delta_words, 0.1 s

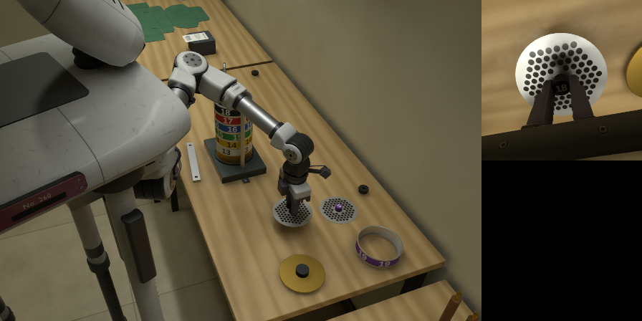R 152 954 912, 1 100 0, 33 0 -94, 20. Base. Camera 1034, 0 65 76, 100 0 0

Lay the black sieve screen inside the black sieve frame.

R left 31 up 44 away 19 tipaway 0 close 20
